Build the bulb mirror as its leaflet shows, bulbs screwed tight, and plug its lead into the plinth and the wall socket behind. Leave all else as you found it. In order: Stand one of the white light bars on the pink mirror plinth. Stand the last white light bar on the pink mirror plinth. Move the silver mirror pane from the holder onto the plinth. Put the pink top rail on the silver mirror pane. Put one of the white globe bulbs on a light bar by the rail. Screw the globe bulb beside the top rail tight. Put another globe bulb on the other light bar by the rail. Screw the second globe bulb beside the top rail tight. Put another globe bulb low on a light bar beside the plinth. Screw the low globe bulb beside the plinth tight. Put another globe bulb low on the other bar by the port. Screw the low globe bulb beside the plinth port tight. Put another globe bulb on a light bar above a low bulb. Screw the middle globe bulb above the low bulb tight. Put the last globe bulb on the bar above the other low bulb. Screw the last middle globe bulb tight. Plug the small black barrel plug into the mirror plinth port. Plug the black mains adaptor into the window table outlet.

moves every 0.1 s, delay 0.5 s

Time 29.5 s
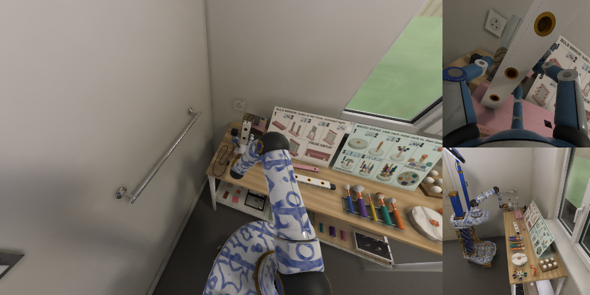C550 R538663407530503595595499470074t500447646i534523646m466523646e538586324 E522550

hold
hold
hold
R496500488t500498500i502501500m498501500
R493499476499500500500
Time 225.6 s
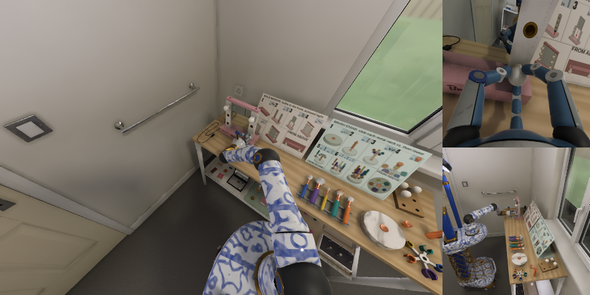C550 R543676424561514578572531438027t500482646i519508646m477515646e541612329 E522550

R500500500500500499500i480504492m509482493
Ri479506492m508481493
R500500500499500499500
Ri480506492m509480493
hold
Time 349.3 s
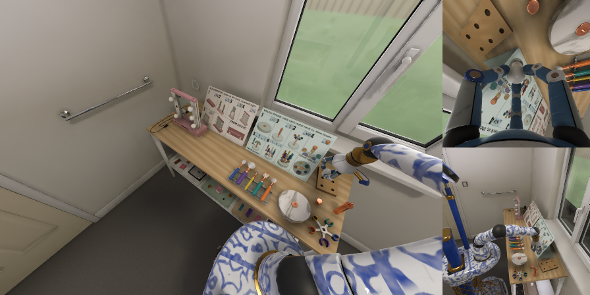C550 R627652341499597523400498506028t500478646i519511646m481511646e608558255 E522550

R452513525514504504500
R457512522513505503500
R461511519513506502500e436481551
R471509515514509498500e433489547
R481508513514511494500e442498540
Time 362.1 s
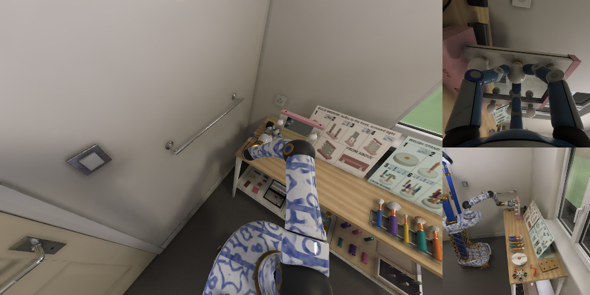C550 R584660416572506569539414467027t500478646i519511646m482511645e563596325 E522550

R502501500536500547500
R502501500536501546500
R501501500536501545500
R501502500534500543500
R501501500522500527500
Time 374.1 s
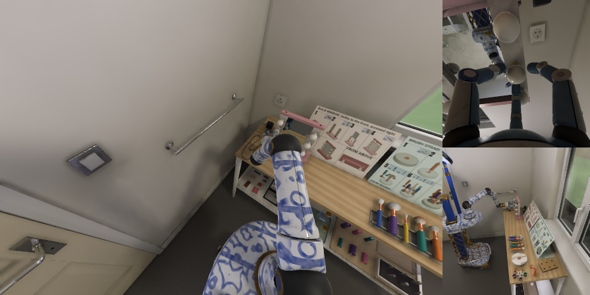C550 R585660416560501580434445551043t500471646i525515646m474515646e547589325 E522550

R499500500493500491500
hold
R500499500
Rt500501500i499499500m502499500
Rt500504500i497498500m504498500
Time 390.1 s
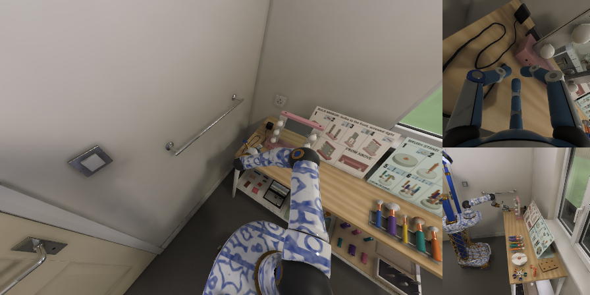C550 R560687404557542570582469451013t500484644i512507643m489506643e571605324 E522550

R500500500500500500500
hold
R502500502
R503500504
R504501504
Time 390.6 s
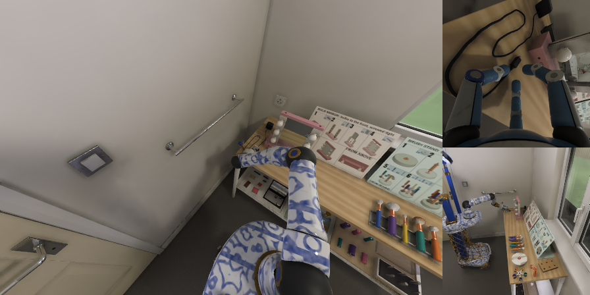C550 R556692403555552565583457464027t500478646i518510646m482510647e568605325 E522550

R504501504
R504500504
R504500504
R504501504
R503501504
R503501504
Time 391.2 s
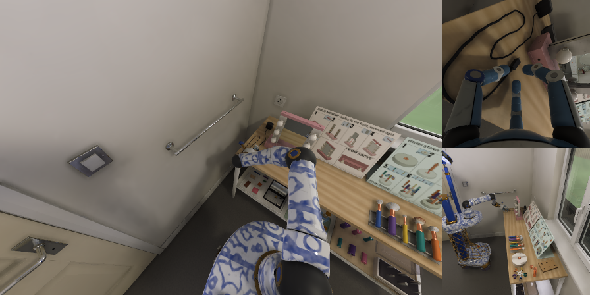C550 R557693404555552565583457464027t500478646i518511646m482511647e568605325 E522550

R504500504
R504500504
R503500504
R503501504
R504501504
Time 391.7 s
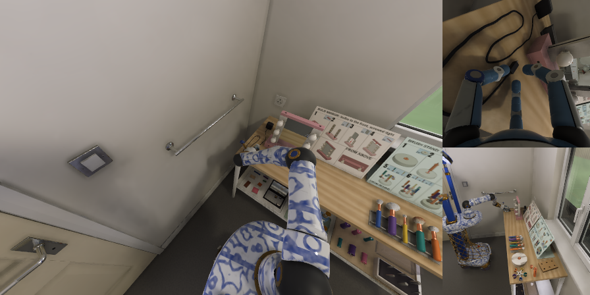C550 R559693407555552565583457464027t500478646i518511646m482511647e569606325 E522550

R504501503
R503502503501499500500
R502503503
R502504502500500500500
R502505502
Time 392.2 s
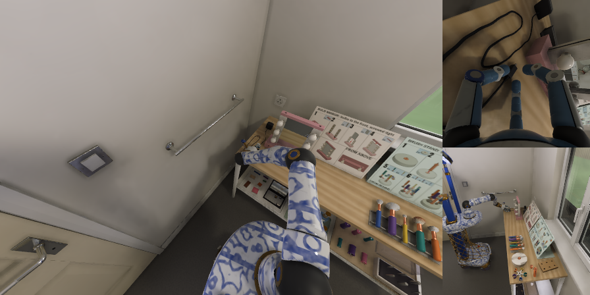C550 R561694409555552565583457464027t500478646i518511646m482511647e569607325 E522550

R501505502
R501505501
R500499499t500499501
hold
hold
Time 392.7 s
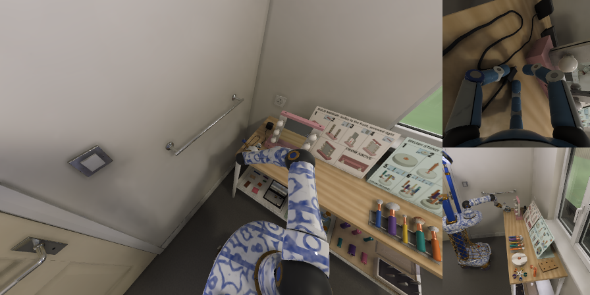C550 R563695411555552566583457464027t500478646i518511646m482511647e569608325 E522550

hold
hold
hold
R501501500t500504500i496498500m504498500
R501502501
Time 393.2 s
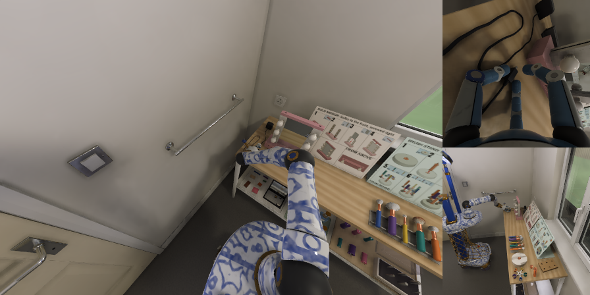C550 R563696411555552566583457464026t500479646i518511646m482511646e569609325 E522550

R501502501t500504500i496498500m504497500
R500502500t500504498i494496497m506496497
Rt500514493i481489489m518489489
R501502500t500522488i473484480m527484480
Ri479488484m523484482
Rt500514492i489493492m517486487
Rt500515492i489493492m519484486
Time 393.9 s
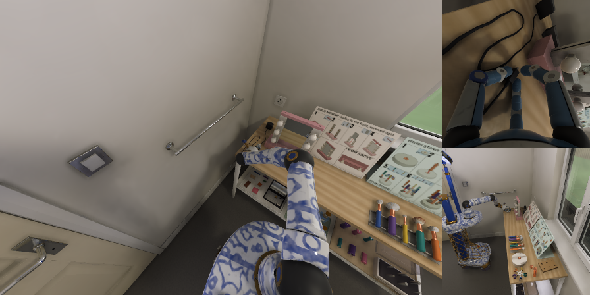C550 R563696411555551566583457464017t500484646i515508646m486508646e569609325 E522550

R500500500t500516491i488492491m520483484
R500494500t500517490i486491490m521482483
R500487500
R500481500t500512494i493496496m515485489
R500481500t500509496i497498498m511487492
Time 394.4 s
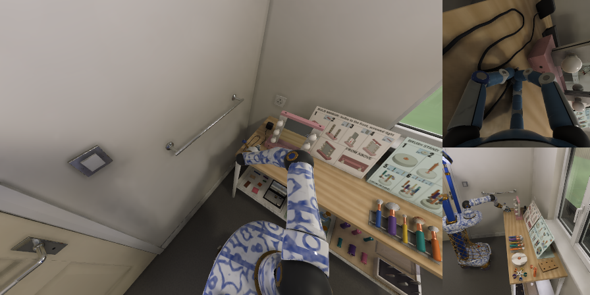C550 R563697411555551566583457464004t500488644i504503641m490509645e569610326 E522550

R500487500t500508496i498498498m510488492
Ri499499499m510488493
Rt500508496i500501500m508489494
Rt500507496i501501500m507489494
Rt500507497i501501501
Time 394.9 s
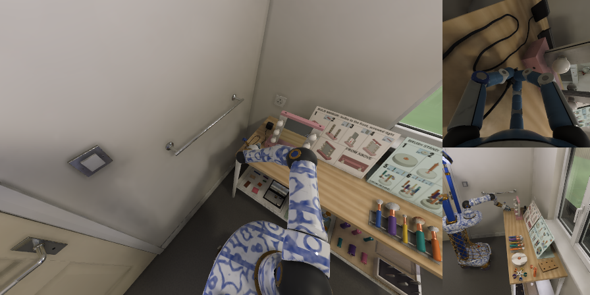C550 R563691411555551566583457464004t500487645i503502641m490508645e569606325 E522550

Rm506489495
R501500500500500499500t500506497m505491496
R506501500497500496500t500508496i499499499m506490495
R513503501493499492500
R519505501491499489500
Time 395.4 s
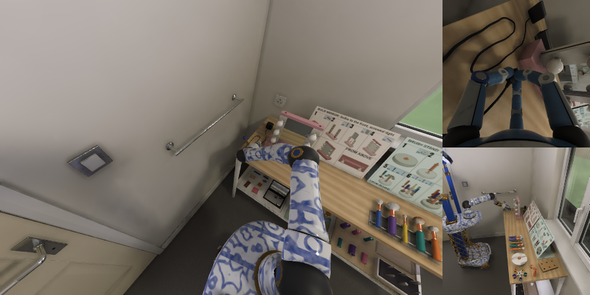C550 R563689411555552566583457464005t500486645i504502641m489508645e570603325 E522550

R522505501490499488500
R518504501491500490500t500509496i498499499m507489494
R513502501493500492500t500508496i499500500m506490495
R507501500496500495500
Rt500509495i498499498m508488493
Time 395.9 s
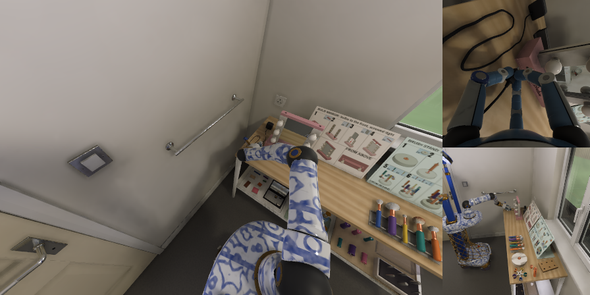C550 R567690411559551563579448468005t500486645i504502641m489507645e569604325 E522550

R500500500t500511494i495497496m511486491
R500500500t500512494i494496496m512486491
hold
R502500501i496497497
R504499502
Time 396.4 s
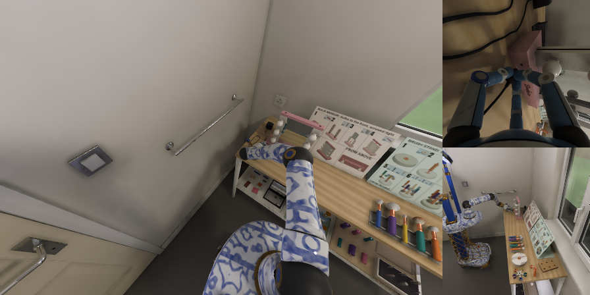C550 R575691411566549557571433476005t500486645i504502641m489507645e566606326 E522550

R505499502499500500500
R505499503
R504500504
R503500504
R503500504
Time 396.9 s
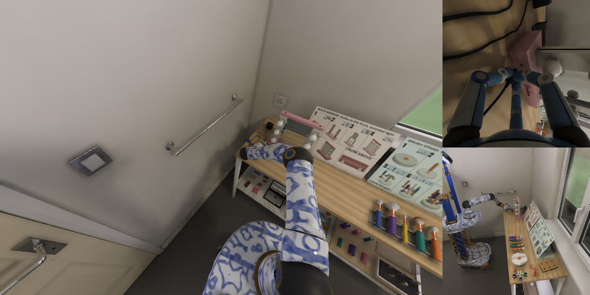C550 R575692412566549557571433476004t500486645i502501640m489507645e566606326 E522550

R504499504
R504499504t500514493i495497497m513486490
R505501505t500516491i493495495m516485487
R505501506t500518490i491494494m518483486
R506500506t500519489i491494493m519483485
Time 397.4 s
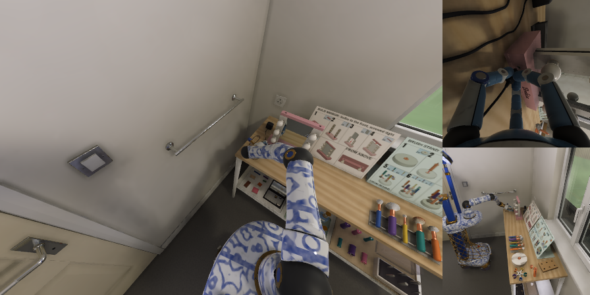C550 R578691414566550556571433477004t500486645i502501640m489507645e567607326 E522550

R500501500
R500501499i492494494m520484485
hold
hold
hold
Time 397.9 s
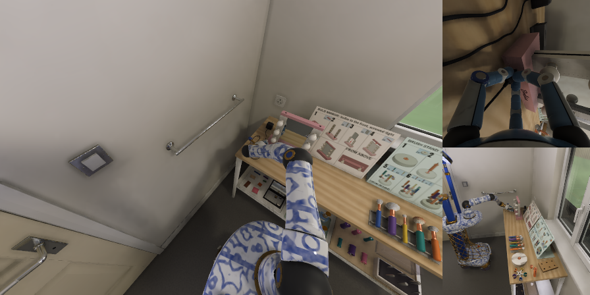C550 R579691416566550556571433477003t500486645i501501639m488506645e567608326 E522550

hold
R502501501t499521487i489493492m522482482
Rt499524485i486491489m525481479
R503501502t499524484i486491488m526481478
Rt499524484
R503501502t499524484
Rt499524484
R503501502
hold
R504501503
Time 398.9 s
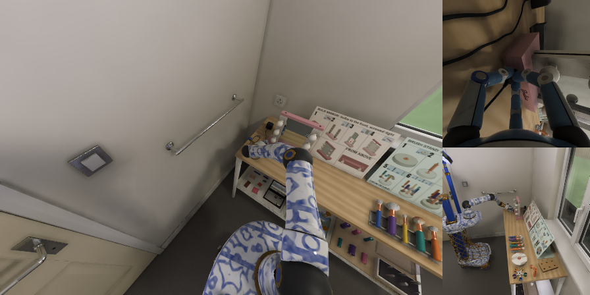C550 R579691415566550556571433477003t500487645i501501639m488506645e567607326 E522550

Rt499524484i487491489m526481477
R503501502
hold
R504501503
hold
R504501502t499524484i488491490
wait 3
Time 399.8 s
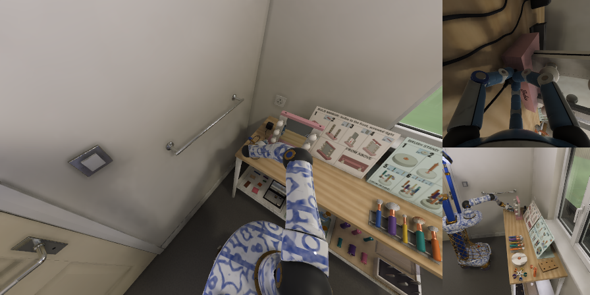C550 R579691415566550556571433477002t500487645i501501639m488506645e567607326 E522550

hold
R504501503t499525484i488491491
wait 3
Rt499525483m527481477
hold
hold
